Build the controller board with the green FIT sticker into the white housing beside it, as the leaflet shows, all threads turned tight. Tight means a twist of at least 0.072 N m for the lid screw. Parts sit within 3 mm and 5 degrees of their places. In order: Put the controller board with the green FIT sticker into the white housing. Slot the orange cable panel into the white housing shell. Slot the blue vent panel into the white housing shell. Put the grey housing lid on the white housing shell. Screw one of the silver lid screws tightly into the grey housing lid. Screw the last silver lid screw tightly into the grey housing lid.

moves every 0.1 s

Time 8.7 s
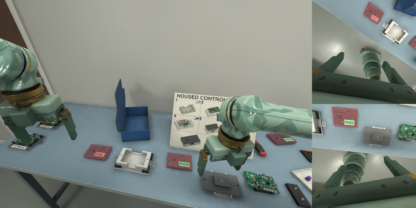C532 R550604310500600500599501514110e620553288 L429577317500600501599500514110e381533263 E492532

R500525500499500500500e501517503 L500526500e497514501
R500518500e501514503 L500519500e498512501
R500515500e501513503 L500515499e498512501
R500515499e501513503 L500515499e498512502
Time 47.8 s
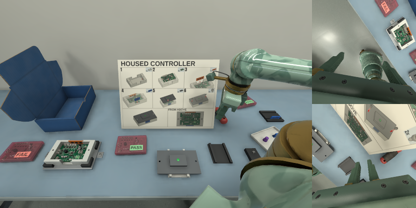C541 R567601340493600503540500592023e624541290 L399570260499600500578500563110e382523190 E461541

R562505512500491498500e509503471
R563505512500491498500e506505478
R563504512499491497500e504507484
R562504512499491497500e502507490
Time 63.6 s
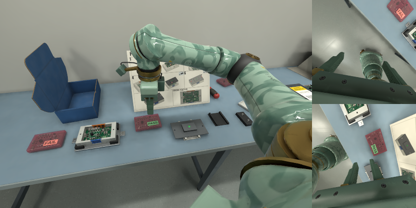C541 R499588335500600500498500600033e567552340 L399570261499600500578500563110e382523190 E461541

R540521510500496500515
R550525512500495500500
R555527513500494500508
R556528513500494499500
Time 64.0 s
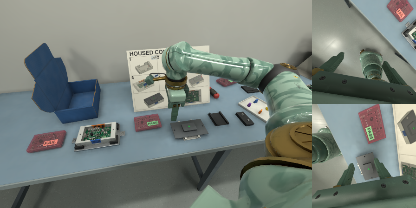C541 R520600340499600500490500600056e589555331 L399570261499600500578500563110e382523190 E461541

R555528513500494499500
R548529512501494499500
R537528509501495500500
R521524505
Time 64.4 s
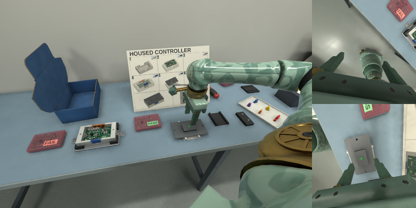C541 R539612345500600500483500599056e606548319 L399570261499600500578500563110e381523190 E461541

R508517502
R501509500
hold
R500500499
hold
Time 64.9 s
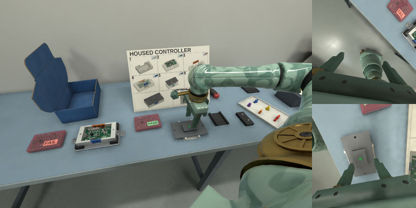C541 R540616345500600500483500599056e606548319 L399570261499600500578500563110e382523190 E461541

hold
R501503498
R502507496500500500497
R502512495
R502515495
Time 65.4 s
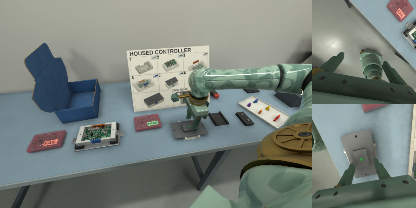C541 R540619344500600500483500599053e607548318 L399570261499600500578500563110e382523190 E461541

R501513496
R501509498
R501505500
R500501500
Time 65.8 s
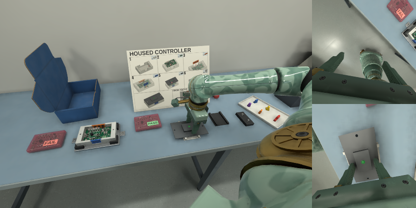C541 R541624343500600500483500599053e607549318 L399570261499600500578500563110e382523190 E461541

hold
hold
R500499500500500500477
hold
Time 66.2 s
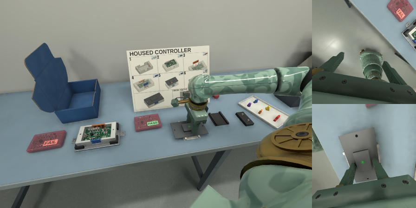C541 R541624343500600500483500599039e606549319 L399570261499600500578500563110e382523190 E461541

hold
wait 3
R500492500
R499483499
R491475498
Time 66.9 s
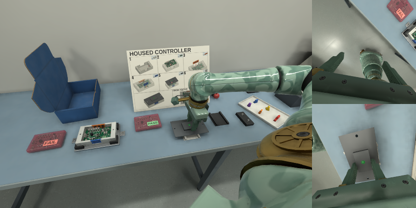C541 R540620343500600500483500599039e607548318 L399570260499600500578500563110e382523190 E461541

R479470497
R461475495
R445482493
R437488492
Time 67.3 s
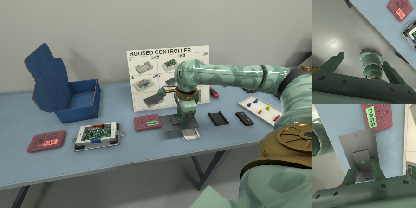C541 R524609341500600500483500599039e596557327 L399570261499600500578500563110e381523190 E461541

R435492492
R435496492
R435498491
R435500491
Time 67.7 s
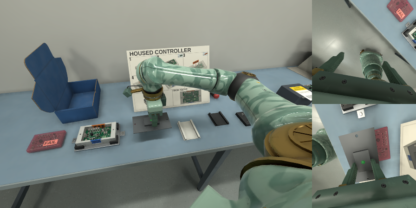C541 R496607337501600500483500598039e567565338 L399570261499600500578500563110e382523190 E461541

R436500492
R436500492
R436500492
R436500491
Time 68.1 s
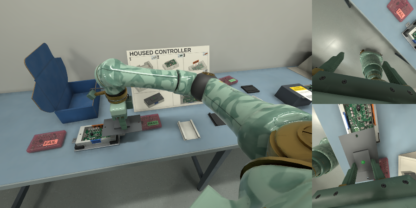C541 R467607334501600500483501598039e538566338 L399570261499600500578500563110e382523190 E461541

R437501492e439502482
R443505493e445505478
R453509494
R473514497
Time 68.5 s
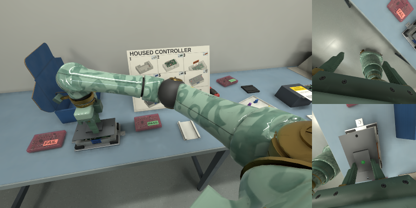C541 R442609330501600499483501598039e514566329 L399570260499600500578500563110e382523190 E461541

R491516499
R500511501
R501504501
hold
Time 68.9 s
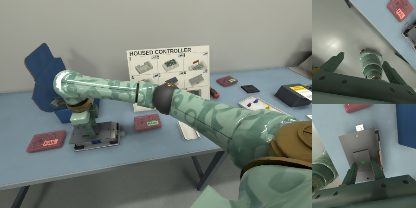C541 R439613330500600500483500599039e511569327 L399570260499600500578500563110e382523190 E461541

hold
R504500503498500501500
R507501506496500501500
R508501506495500501500
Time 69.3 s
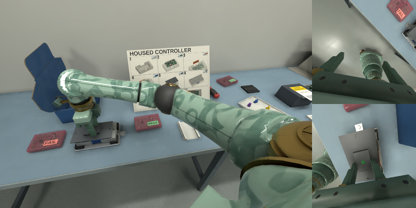C541 R441614332499600497483503598039e513570328 L399570260499600500578500563110e382523190 E461541

R507501506495500502500
hold
hold
R500501499
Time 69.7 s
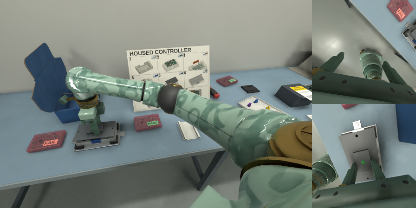C541 R442614333497600492483507598039e515570329 L399570260499600500578500563110e382523190 E461541

R501504500
R502503501
R503501503
R502501502502500499500
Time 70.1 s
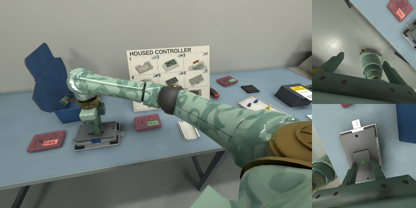C541 R443615334497600493483507598039e516571329 L399570260499600500578500563110e382523190 E461541

R501503501504500498500
R501503500505500498500
R501503500504500499500
R500502499
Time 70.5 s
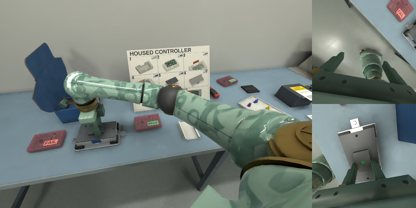C541 R443617334499600499483501599039e515571329 L399570261499600500578500563110e382523190 E461541

R500502499
R500502499500500499500
hold
hold
R500502499500500499513
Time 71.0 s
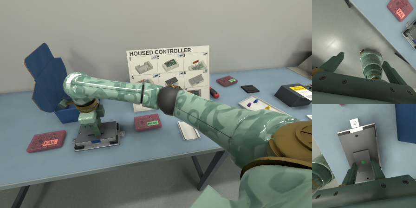C541 R443617334499600500483500599039e515571328 L399570261499600500578500563110e382523190 E461541

hold
hold
hold
hold
hold
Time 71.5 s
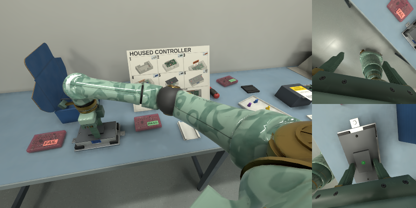C541 R443617333500600499483501599052e515571328 L399570260499600500578500563110e382523190 E461541

R501493500
R503485500
R512480502500498500500
R525480504500496500495
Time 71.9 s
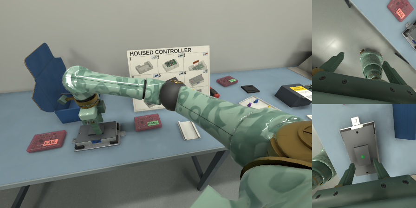C541 R447611334500600500481500598052e517568330 L399570260499600500578500563110e382523190 E461541

R542487508500494500500
R556496510500492500497e553505517
R562501511500491500500e559507513
R563501511500490499496e561504508
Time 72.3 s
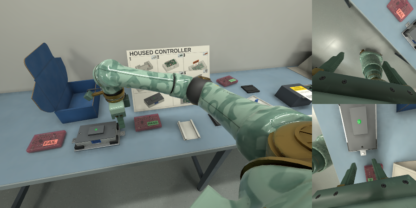C541 R470609339499600501469499595040e538569337 L399570260499600500578500563110e382523190 E461541

R563500510499490499500
R564500511499491499497
R564501511499491499500
R563500510499490499497
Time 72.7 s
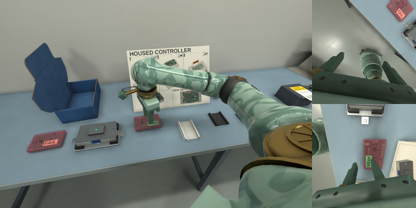C541 R498609343499600500456500590034e566569337 L399571261500600500578500563110e382523190 E461541

R564500511500490499500
R564500511500491499500e558487480
R564500511500491499500e557481476
R563500511500490499496
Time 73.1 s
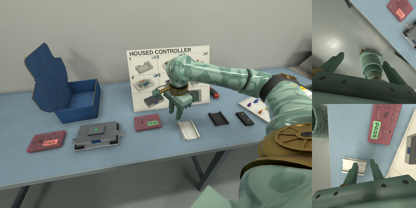C541 R525610348500600501443499582030e592562328 L399570260499600500578500563110e382523190 E461541

R563499511499490499500
R563498510499491500500
R563499510500491500500
R562499511500490500497
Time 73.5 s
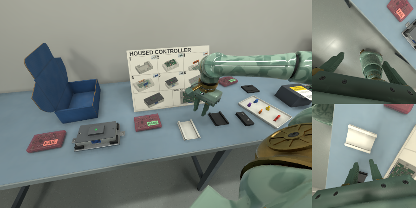C541 R553610353500600500432500573027e610540315 L399570260499600500578500563110e382523190 E461541

R562498511500490500500
R562499510500490499500
R563500510500490499500e511481476
R562500510500491500500e510491480
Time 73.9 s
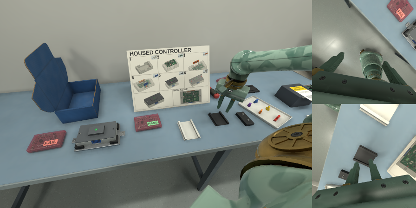C541 R580610358500600500422500563027e616526303 L399570261499600500578500563110e382523190 E461541

R562502510500491500500
R561506510500490499500
R552511508500491499500
R541514506500493499500
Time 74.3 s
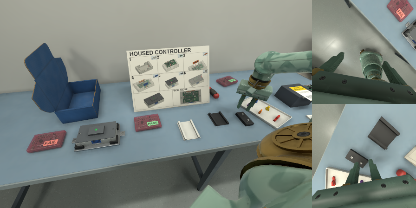C541 R605614362500600500415500552027e618526298 L399571261499600500578500563110e381523190 E461541

R523516504
R507515502
R500509500500499500500
R500503499
